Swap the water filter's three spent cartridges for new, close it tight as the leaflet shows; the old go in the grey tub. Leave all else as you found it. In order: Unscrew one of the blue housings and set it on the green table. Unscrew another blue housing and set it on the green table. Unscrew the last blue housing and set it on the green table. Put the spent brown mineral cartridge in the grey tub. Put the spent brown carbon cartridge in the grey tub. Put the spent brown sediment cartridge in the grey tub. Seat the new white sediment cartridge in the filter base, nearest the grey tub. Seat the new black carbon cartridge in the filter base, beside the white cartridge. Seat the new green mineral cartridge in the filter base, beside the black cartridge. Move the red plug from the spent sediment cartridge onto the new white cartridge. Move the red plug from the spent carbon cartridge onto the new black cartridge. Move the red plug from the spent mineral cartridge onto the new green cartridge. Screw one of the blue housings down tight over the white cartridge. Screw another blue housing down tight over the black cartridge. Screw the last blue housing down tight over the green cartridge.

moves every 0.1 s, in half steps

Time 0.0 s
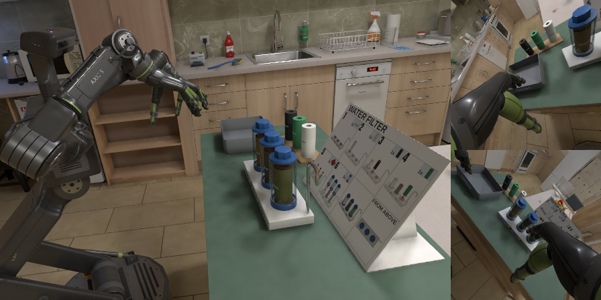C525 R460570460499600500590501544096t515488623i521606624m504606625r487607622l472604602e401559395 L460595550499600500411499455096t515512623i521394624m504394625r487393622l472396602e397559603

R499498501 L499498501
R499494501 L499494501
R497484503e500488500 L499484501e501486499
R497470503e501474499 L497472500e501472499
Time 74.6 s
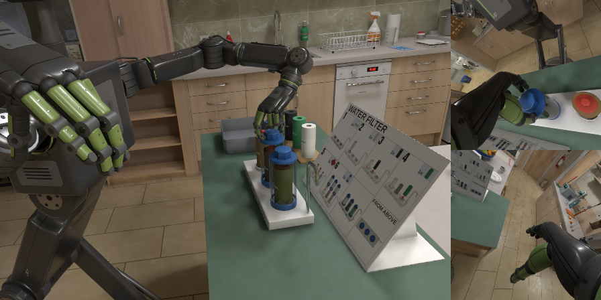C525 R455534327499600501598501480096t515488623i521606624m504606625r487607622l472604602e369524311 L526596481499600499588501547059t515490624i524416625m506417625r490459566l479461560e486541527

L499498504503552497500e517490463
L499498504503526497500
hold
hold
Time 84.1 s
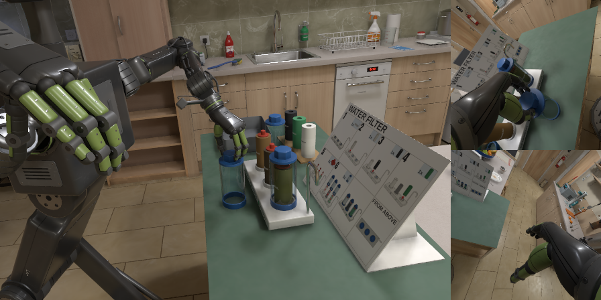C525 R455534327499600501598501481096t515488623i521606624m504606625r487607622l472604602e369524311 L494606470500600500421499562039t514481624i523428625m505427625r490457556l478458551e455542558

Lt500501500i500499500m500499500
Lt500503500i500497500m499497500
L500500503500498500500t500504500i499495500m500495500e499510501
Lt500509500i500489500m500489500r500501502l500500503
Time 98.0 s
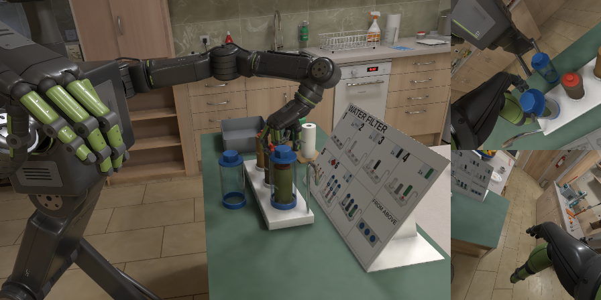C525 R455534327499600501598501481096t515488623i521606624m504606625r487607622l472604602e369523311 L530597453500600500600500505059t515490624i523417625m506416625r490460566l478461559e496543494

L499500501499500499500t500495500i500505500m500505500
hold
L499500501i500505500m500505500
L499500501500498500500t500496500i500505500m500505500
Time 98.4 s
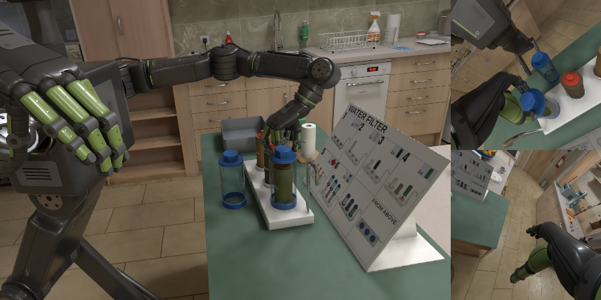C525 R455534327499600501598501481096t515488623i521606624m504606625r487607622l472604602e369523311 L530597452500600500600500505050t515486625i523421625m506421625r490460566l478461559e496543494

Lt500496500i500505500m500505500
Lt500496500i500505500m500505500
L497498503500498500500t500501500i500505500m500505500
L497498503500494500500t500499500i500501500m500501500
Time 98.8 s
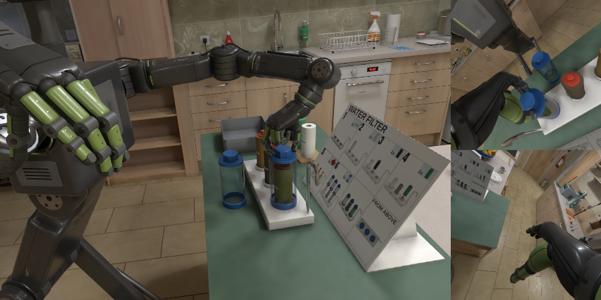C525 R455534327499600501598501481096t515488623i521606624m504606625r487607622l472604602e369523311 L530597452500600500600500507043t515484625i524427626m506426626r490460566l478461559e496543494

L499498501500476500500t500492499i500502500m500503499r500500499
L499498501499452499500t501484498i500505499m500505498r500500497l501500497
L497498503497426500500t502481496i499508498m500508497e492500568
L497496503499408501500r500500497
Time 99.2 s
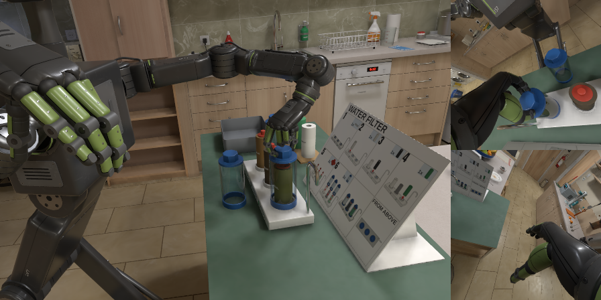C525 R455534327499600501598501481096t515488623i521606624m504606625r487607622l472604602e369523311 L530597452501600500588499548040t514481624i524427625m506426625r490460563l479461557e495544503

L497496503499400501500t503482496i499509498m500510497r500500497l501500498e474492595
L497496503497398500500l501500498
L497496503497398500500r500500497l500500498
L499496501497398500500t504482497m499510498r500500497l500500498e456482584
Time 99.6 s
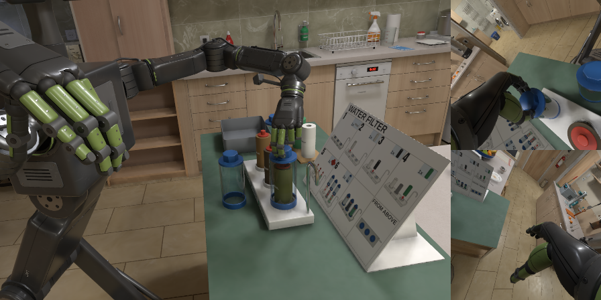C525 R455534327499600501598501481096t515488623i521606624m504606625r487607622l472604602e368524311 L530597452501600501539499592039t514481624i524427625m507427625r490460561l479460555e488542524

L499496501497404500500
L496496501497410500500r500499497l500499498e463460548
L496496501499418501500e470446527
L496496501499430501500
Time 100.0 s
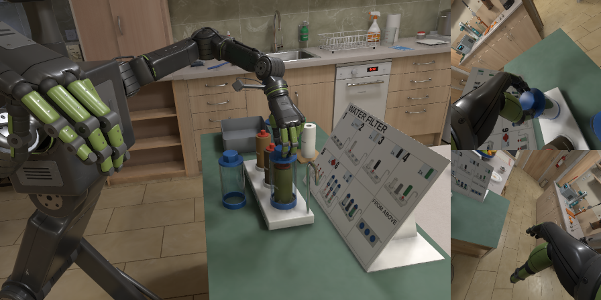C525 R455534327499600501598501480096t515488623i521606624m504606625r487607622l472604602e369524311 L530597452500600501466499594039t514481624i524427625m506427626r490459557l479460552e480534534

L496496501499438499500
L496496501500440500500i498510498r500499499l500499499
L496498501500440500500e499474490
L496498501501440499500e504502496
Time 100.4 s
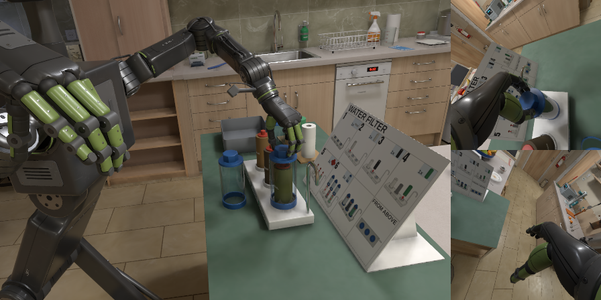C525 R455534327499600501598501480096t515488623i521606624m504606625r487607622l472604602e369523311 L530597452500600500432500573039t514481624i523427625m506426626r490459557l478459551e478525534

L496498501500438500500t505483497m500510497r499498499e511526497
L496498501501422501500e524538484
L497498503501406501500
L499498501501398499500
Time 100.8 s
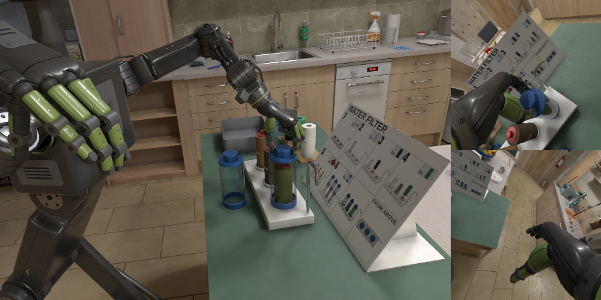C525 R455534327499600501598501480096t515488623i521606624m504606625r487607622l472604602e369524311 L530597452499600500401499514039t516481624i523426625m506426626r490457556l478458551e483531530

L497498500503396500500
L497498500501398501500t501483497
L499500501501398501500e532486405
L497498503503398500500
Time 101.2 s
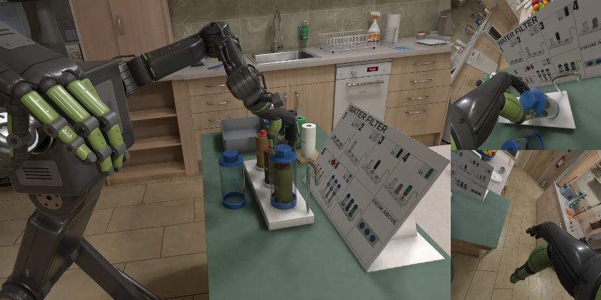C525 R455534327499600501598501481096t515488623i521606624m504606625r487607622l472604602e369523311 L530597452499600499414499449039t516481625i523426625m506427625r490457556l478458551e490529512

L497498503503398500500e522504412
L497500503501398501500e514496415
L497500503501398501500e504480417
L496498504501398501500e500480421
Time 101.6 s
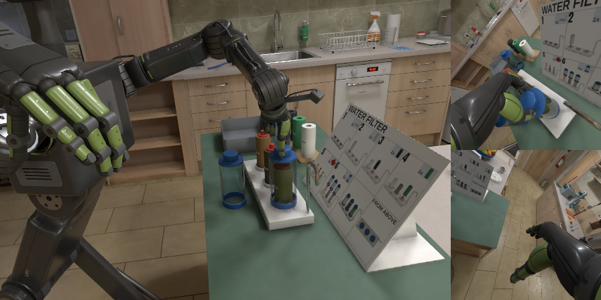C525 R455534327499600501598501480096t515488623i521606624m504606625r487607622l472604602e369523311 L530597452500600500484500401039t516481625i523427625m506427625r490457556l478458551e493527494

L497498503501400501500e501500436
L497498503499420501500
L497498503499444501500
L497498503500470500500t500482496
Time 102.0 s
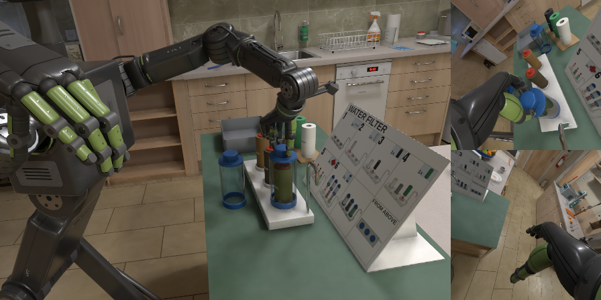C525 R455534327499600501598501480096t515488623i521606624m504606625r487607622l472604602e369523311 L530597452499600499537500407039t516482625i523427625m506427625r490457556l478458551e494529486

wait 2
Lt500486498i499507499m500506499
Lt500495500i500502500m500502500
Lt500501500i500499500m500499500
L497500503500506500500t500503500i500497500m500497500
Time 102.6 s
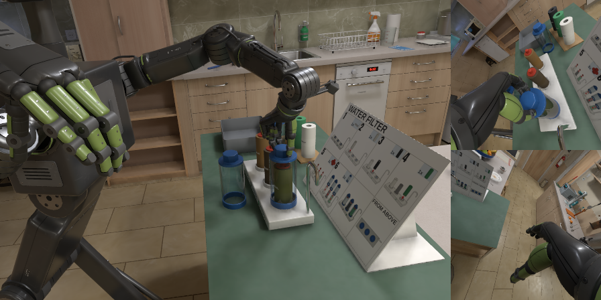C525 R455534327499600501598501481096t515488623i521606624m504606625r487607622l472604602e369523311 L530596452500600500538500408041t516483625i524426625m506427626r490457556l478458551e494529485

L497500503500526500500t500505500i500495500m500495500
L497498503500548500500t499508500i500490500m500490500r500502504l500500503
L500498503499572499500i500493500r500501504l500501503e492470523
L500498503500592497500t499503500m500495500r500502507l501502506
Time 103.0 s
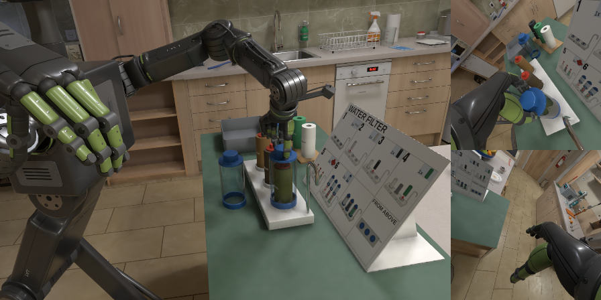C525 R455534327499600501598501481096t515488623i521606624m504606625r487607622l472604602e369523311 L530597452499600500513500401055t516489625i524419626m506419626r490458558l478459552e493525489

L497498503501600499500
L497498503501600499500r500500504l500500503e486474557
L499498501499600499500r500500502l500500502
L499498501500602500500r500500502l500500502e479484575
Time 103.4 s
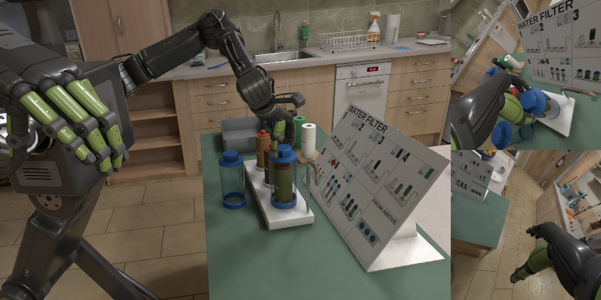C525 R455534327499600501598501481096t515488623i521606624m504606625r487607622l472604602e369523311 L530597452500600500434500425059t515490625i523417625m506416626r490459564l478460558e490520501

L499496501500602500500l501501502
L497496503499600499500e472500588
L497498503499600499500r500500501
L499498501500600500500
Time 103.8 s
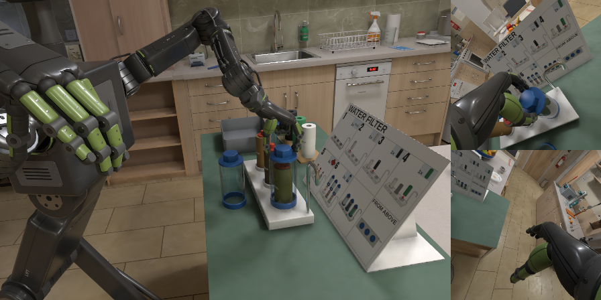C525 R455534327499600501598501480096t515488623i521606624m504606625r487607622l472604602e369523311 L530597452500600500400500493059t515490625i523417625m506416626r490459566l479461560e484520520

L499498501499594499500e469518571
L499498501499586499500
L500498503499578499500
L501498504499568501500
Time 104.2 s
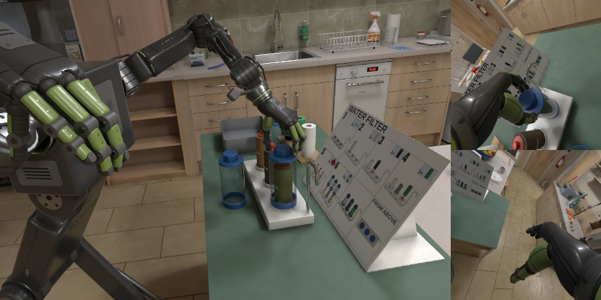C525 R455534327499600501598501480096t515488623i521606624m504606625r487607622l472604602e369523311 L529597452500600501414500551059t515490625i523417625m506416626r490459566l479461560e479523532

L501498504499562501500
L501496501499562499500
L500496503499562499500
L499498504499562499500
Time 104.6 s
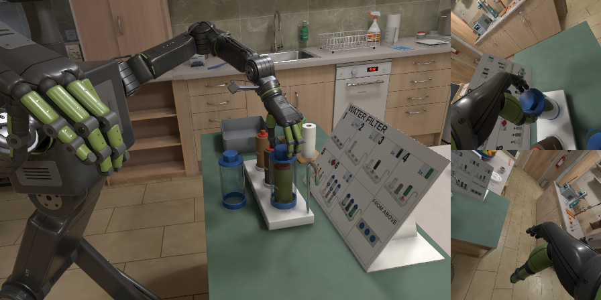C525 R455534327499600501598501481096t515488623i521606624m504606625r487607622l472604602e369523311 L530597452500600500452500588059t515490625i523417625m506416626r490459566l479461560e479530535

L499500504501566499500
L500500503501578499500
L499498501500590500500
L497498500500596500500e541528439
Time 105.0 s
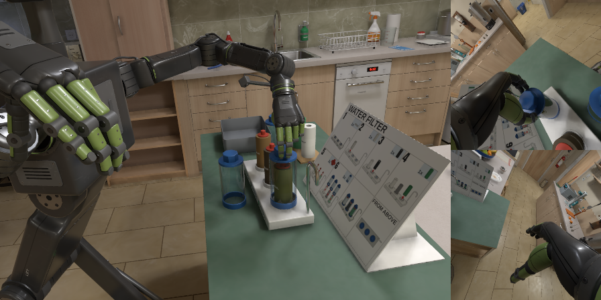C525 R455534327499600501598501480096t515488623i521606624m504606625r487607622l472604602e369523311 L530597452500600500509500600059t515490625i523417625m506416626r490459566l479461560e484540530

L497498500500600497500
L499498501500602497500e542508409
L497500503501602499500
L499498501503602497500
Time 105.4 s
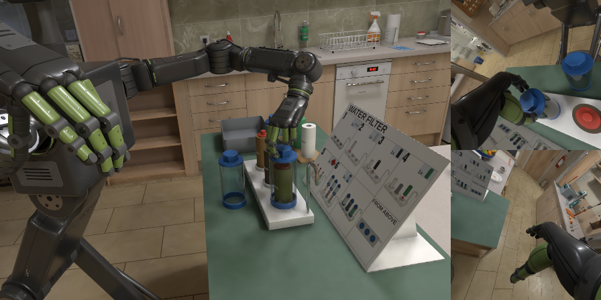C525 R455534327499600501598501481096t515488623i521606624m504606625r487607622l472604602e369524311 L530597452500600499568501573059t515490625i523417625m506416626r490459566l479461560e493543512

L500500503503600497500e524498397
L500500503504584499500
L499498504504562499500
L499498504503534500500
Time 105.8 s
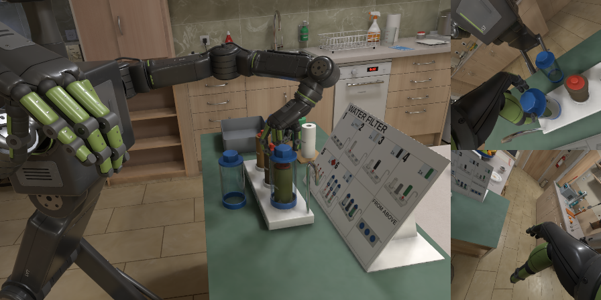C525 R455534327499600501598501480096t515488623i521606624m504606625r487607622l472604602e369524311 L529597452499600499600501510059t515490625i523417625m506416626r490459566l479461560e496543495

hold
hold
hold
L500498503501500496500t500497500i500505500m500505500
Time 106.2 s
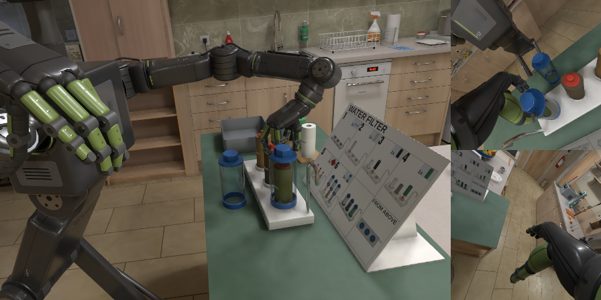C525 R455534327499600501598501481096t515488623i521606624m504606625r487607622l472604602e369523311 L529597452499600500600501505059t515490625i523417625m506416626r490459566l479461560e496543494

hold
L499498504500498497500t500497500i500505500m501506500
Lt500496500i500505500m501506500
L497498503500498500500i500505500m500506500
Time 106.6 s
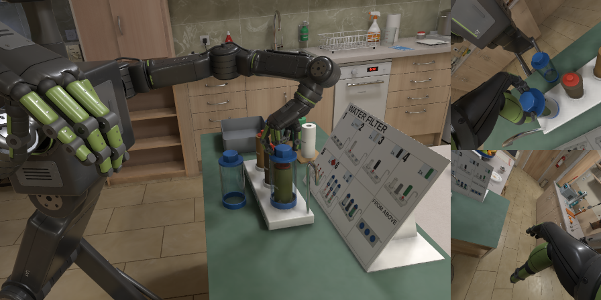C525 R455534327499600501598501480096t515488623i521606624m504606625r487607622l472604602e369524311 L530597453501600500600499506049t515487625i523423625m507423626r490459566l479461560e496543495

L499498501t500496500i500505500m500506500
L499498501500498500500t500495500i500505500m500501500
L499498501500494500500i500505500m500500499
L500498503500476500500t500499500i500501500m500502499
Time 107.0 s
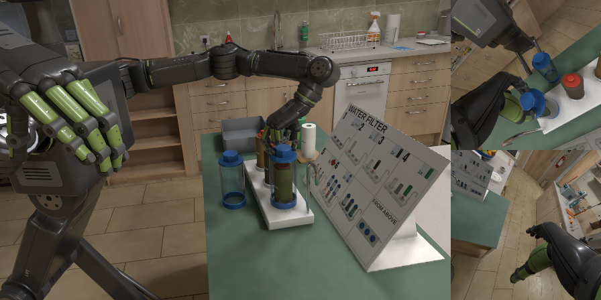C525 R455534327499600501598501481096t515488623i521606624m504606625r487607622l472604602e369523311 L530597452501600501600499508042t515484625i524427626m507425626r490459566l479461560e496543495

L500498503499452499500t500493498i500503499m500506498r500500499l500500499
L499498501499426499500t501486497i499507498m500510498r500500497l500500497e492500565
L499498501499408501500t502482496i499510498m499511497l501500497
L500496503499400501500t502483497r500500497e472494596
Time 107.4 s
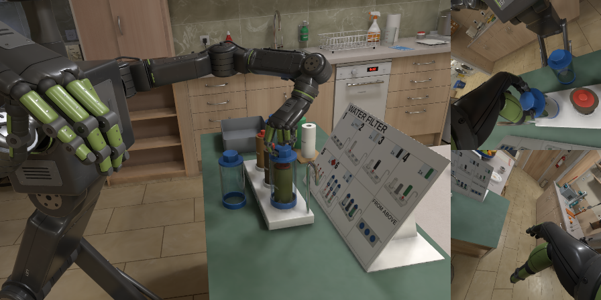C525 R455534327499600501598501480096t515488623i521606624m504606625r487607622l472604602e369523311 L530597452501600502583498556040t515482624i524428625m507426625r490459564l479461557e494543508

L500496503497398500500t502484497r500500497l501499497
L500496503497396500500e459480592
L500496503497398500500r500500497
L500496503499402499500r500499497l500500498
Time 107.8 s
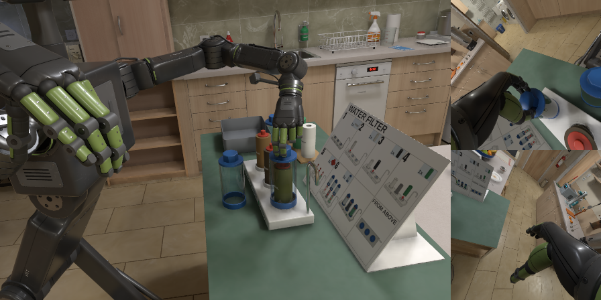C525 R455534327499600501598501481096t515488623i521606624m504606625r487607622l472604602e369524311 L530597452500600502521498598039t515481624i524428625m506426625r490460561l479460555e486540527

L500496503499408499500
L500496503497418500500r500499497l500500498e470452530
L500496503497430500500
L499496504500434500500e483442500
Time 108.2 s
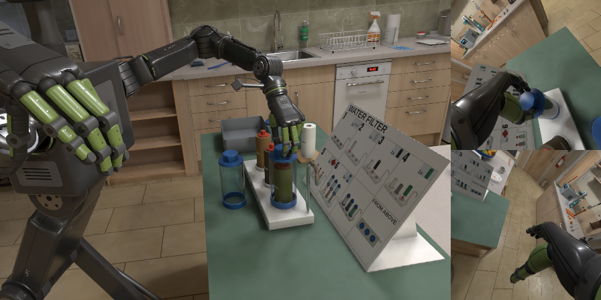C525 R455534327499600501598501480096t515488623i521606624m504606625r487607622l472604602e369523311 L530597452499600501460499592039t515481624i524428625m506426625r490459557l479460552e480531534

L497496503500436500500i498510498r500499499l500499499
L497498503500438500500e496468490
L496498504500438500500e504500493
L497498506500434500500e511520494
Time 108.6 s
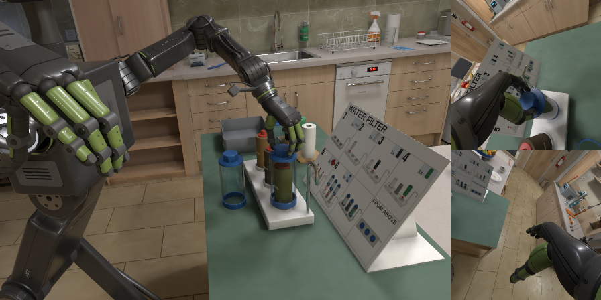C525 R455534327499600501598501480096t515488623i521606624m504606625r487607622l472604602e369524311 L530596452499600501422499563039t515481624i524427626m506426625r490458557l478459551e478524533

L497498506500420500500e521524482
L497498506501406501500
L497498506501400501500
L497500506501398501500
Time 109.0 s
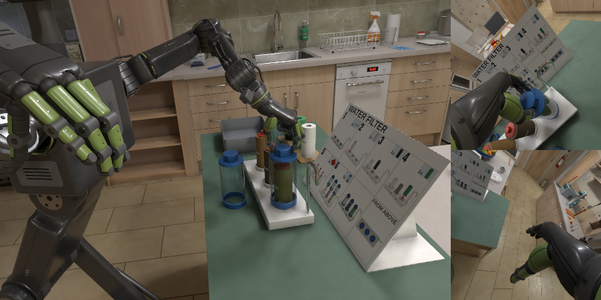C525 R455534327499600501598501480096t515488623i521606624m504606625r487607622l472604602e369524311 L530596452498600499401499511039t516481624i524427626m506426625r490458557l478459551e484526525

L497498506501398501500e535486411
L497498506501398501500
L496500504501396501500e525494409
L496500504501396501500e519498412
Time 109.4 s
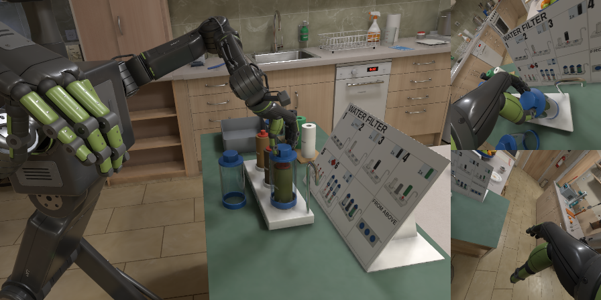C525 R455534327499600501598501480096t515488623i521606624m504606625r487607622l472604602e369523311 L530596452500600498428499431039t516482624i524428626m506427625r490458557l478459551e491525506

L496498504501398501500
L494500506500400503500e511508429
L496500504499400501500e504498434
L494498503500404500500t499483497m501508498r500499499l500499499e501500439
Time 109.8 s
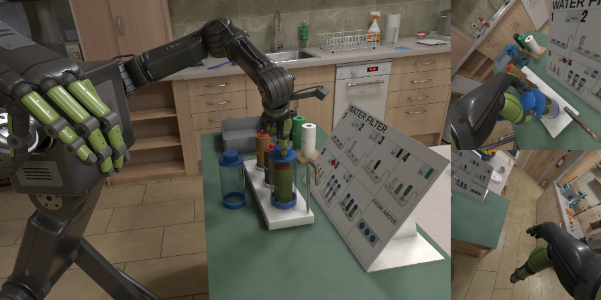C525 R455534327499600501598501481096t515488623i521606624m504606625r487607622l472604602e369523311 L530596452500600499487499401039t517482624i524428625m506428625r490458557l478459551e493525491

L496498501500422500500
L496498501499446501500
L496500501499472501500
hold
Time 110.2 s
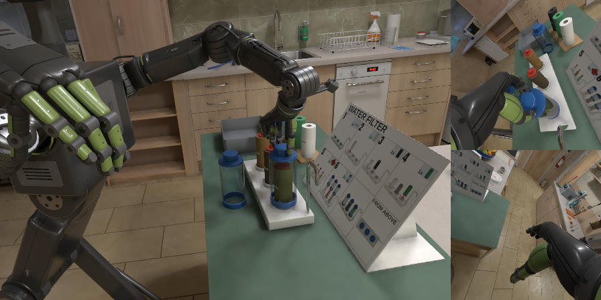C525 R455534327499600501598501481096t515488623i521606624m504606625r487607622l472604602e369523311 L530596453500600500539500408040t516482624i524428625m507427625r490457556l478458550e494528485

hold
L497498503t499488498i499506499m499506499
L499498504499504499500t500497500i500502500m500502500
Lt500501500i500499500m500499500
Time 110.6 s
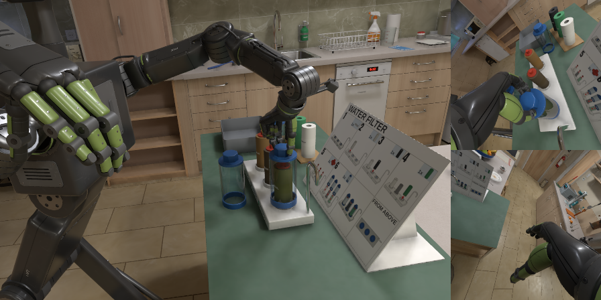C525 R455534327499600501598501481096t515488623i521606624m504606625r487607622l472604602e369524311 L530596453500600500539499408041t516484624i524428626m507427626r490457556l478458550e494528485

L499498501499506499500t500503500i500496500m501496500
L499500501500526500500t500505500i500493500m500493500r500500501
L499500501500550500500t499509500i499488500m500489500r500501502l500501501e494480509
L500498503499576499500t499505500i499492500m499492500r500502506l501502505
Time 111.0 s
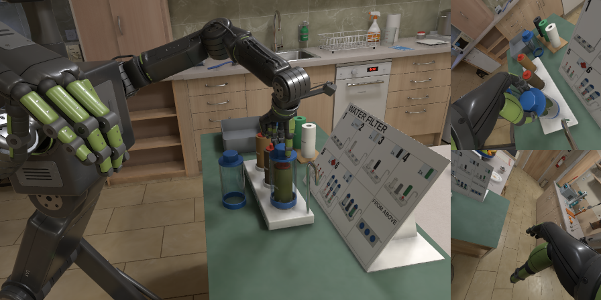C525 R455534327499600501598501480096t515488623i521606624m504606625r487607622l472604602e369523311 L530596452500600499513499401057t516490625i524418626m507418626r490458557l478459551e493526487

L500498503500596500500t499502500m499496500r500501504l501503505
L499498501500604500500r500502507l501501506e486468548
L499496501500606497500t500499500
L497496503500606497500t500499500r500501504l500500503
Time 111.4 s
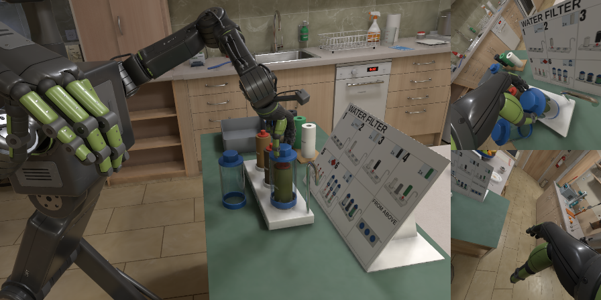C525 R455534327499600501598501481096t515488623i521606624m504606625r487607622l472604602e369523311 L530596452500600499438499421059t515490624i523416626m506416626r490460564l479460558e490519498

L497498503500604500500e479486578
L499498501500604500500r500500501l500500501
L497498500500606500500l500500501e472504591
L497498500499606499500
